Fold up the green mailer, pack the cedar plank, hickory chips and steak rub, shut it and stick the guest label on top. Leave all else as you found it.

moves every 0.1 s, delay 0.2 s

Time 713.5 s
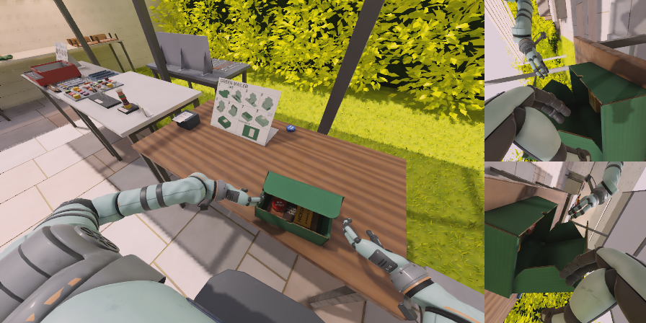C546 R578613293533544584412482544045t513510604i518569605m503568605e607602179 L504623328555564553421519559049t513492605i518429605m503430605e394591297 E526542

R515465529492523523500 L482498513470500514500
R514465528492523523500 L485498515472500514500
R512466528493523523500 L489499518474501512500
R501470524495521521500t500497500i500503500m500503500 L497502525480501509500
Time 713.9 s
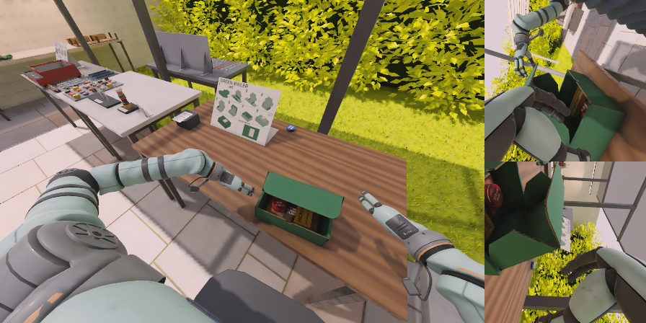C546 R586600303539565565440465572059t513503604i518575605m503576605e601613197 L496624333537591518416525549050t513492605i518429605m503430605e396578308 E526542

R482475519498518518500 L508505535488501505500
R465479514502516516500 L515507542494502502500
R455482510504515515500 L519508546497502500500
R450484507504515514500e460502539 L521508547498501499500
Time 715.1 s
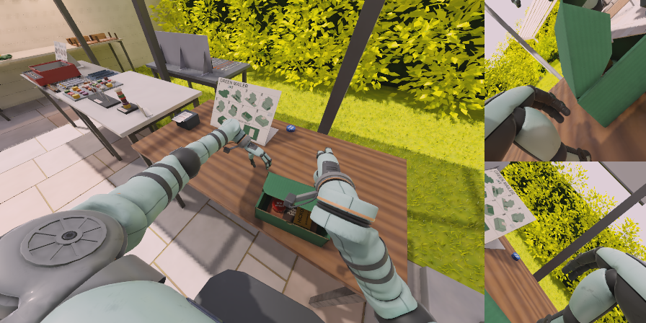C546 R547587321522584549527447580065t513500604i518578605m503579605e574613248 L519634368525595480416532544050t513492605i518429605m503430605e457583327 E526542

L538508479e523504492
L532508479
L529508480
L521506484
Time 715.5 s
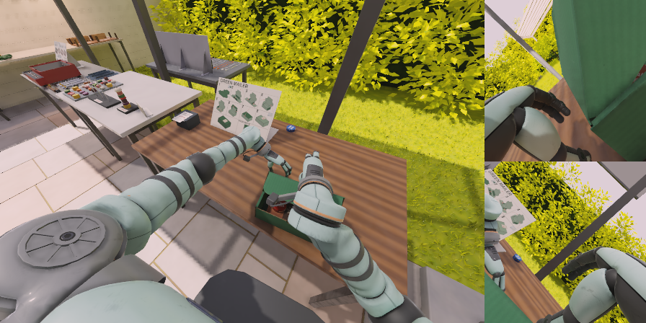C546 R542590323521584550532446578065t513500604i518578605m503579605e571614248 L538639360525595481415531543050t513492605i518429605m503430605e468585324 E526542

L509501491
hold
L499498499
hold
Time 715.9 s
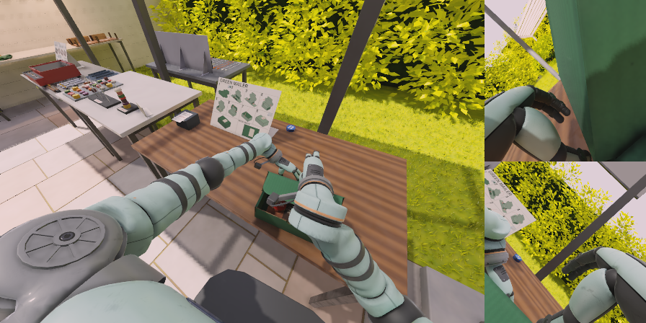C546 R542589323520584550532446578065t513500604i518578605m503579605e571613248 L547642354525595481415531543050t513492605i518429605m503430605e473587321 E526542

hold
hold
hold
R501498499 L499497497
hold
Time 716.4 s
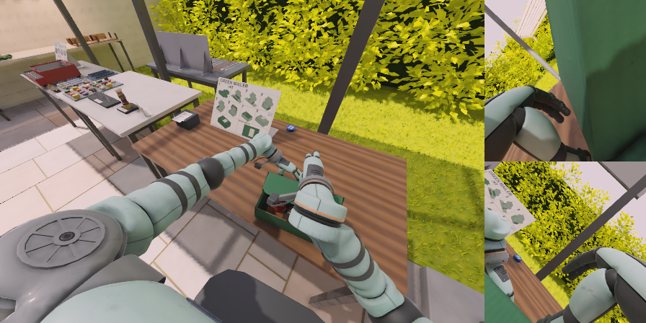C546 R542589323520584550531446578065t513500604i518578605m503579605e571613248 L547642354525595481415531543050t513492605i518429605m503430605e473587321 E526542

R500499498
R500499498
hold
R500500498 L499498497
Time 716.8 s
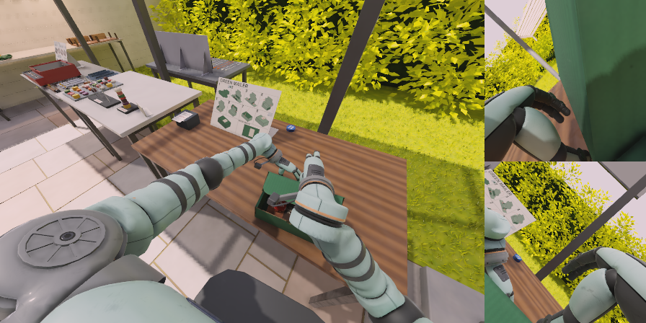C546 R542589322520584550531446578065t513500604i518578605m503579605e571614248 L547641354525595481415531543050t513492605i518429605m503430605e473587321 E526542

R497507493 L498498494
R495513488 L496498491
R495516487 L496498492
R495516488
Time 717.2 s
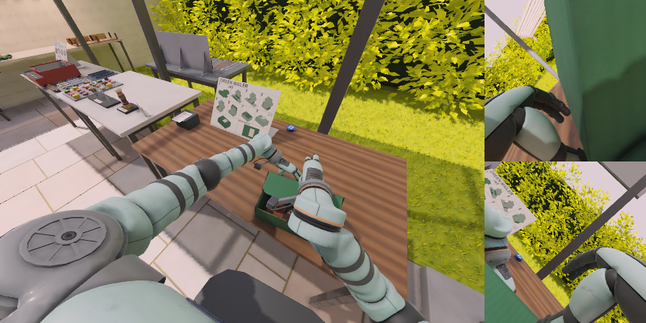C546 R542592321520584550531446578065t513500604i518578605m503579605e571614247 L547641352525595481415531543050t513492605i518429605m503430605e471588321 E526542

R497513493
R500510498
R500510499e508500497
R499511497e508500496
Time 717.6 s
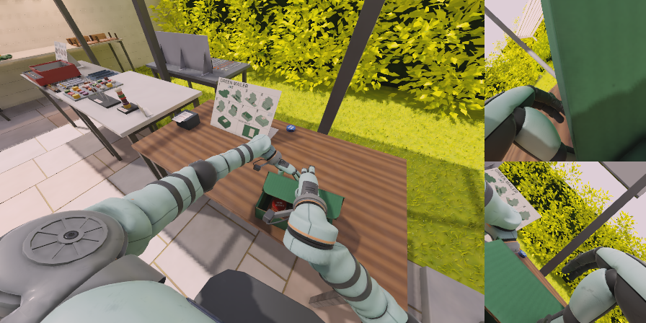C546 R540599317520584550531446578065t513500604i518578605m503579605e573618241 L546641351525595481415531543050t513492605i518429605m503430605e468590322 E526542

R498512495e506501494
R498511495
R499506497
hold
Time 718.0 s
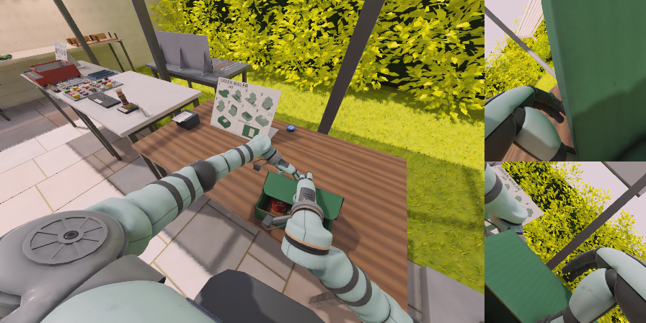C546 R540604316521584550531446578065t513500604i518578605m503579605e575618239 L546641351525595481415531543050t513492605i518429605m503430605e468590322 E526542

R500500499
hold
hold
hold
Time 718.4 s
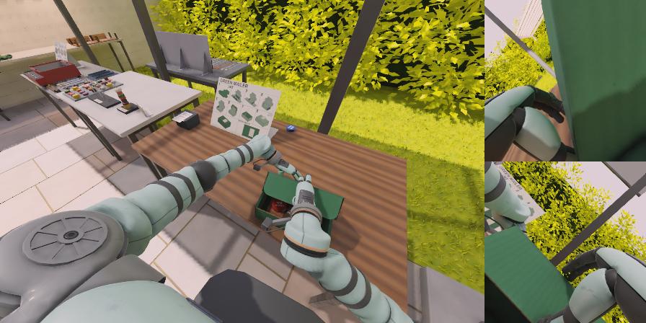C546 R539605316520584550532446578065t513501604i518578605m503579605e576618238 L546641351525595481415531543050t513492605i518429605m503430605e468590322 E526542

R501493501498501501500t499496500i500503500m500502500
R502487502495501502500
R501485503493501503500
R501486503492501503500t500498500i500502500m500502500
R503490504489501504500t501500500e476498512
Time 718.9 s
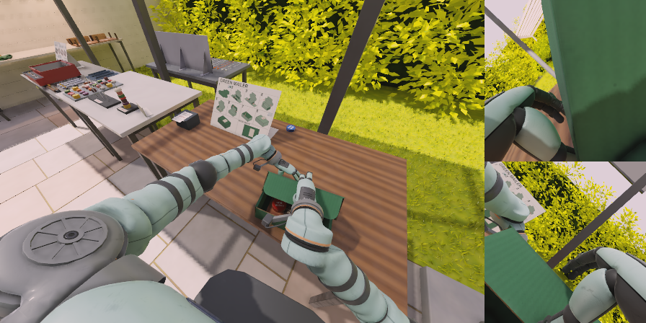C546 R540603317519586547533449580070t512497604i518580605m503580605e573619239 L546641351525595481415531543050t513492605i518429605m503430605e468590322 E526542

R504494505487502506500e477495515
R504496505485502507500e477492517
R503497505485501506500e481490517
R501497503491500504500e504489515
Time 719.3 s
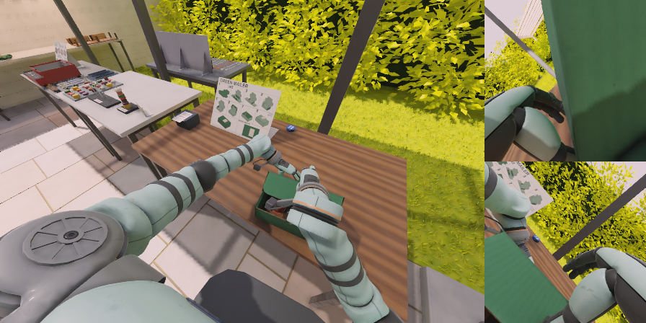C546 R541600318514594531538466586073t513496604i518582605m503582605e562618245 L546641351525595481415531543050t513492605i518429605m503430605e468590322 E526542

Re529487514
Re541483514
Re544478515
Re544472516
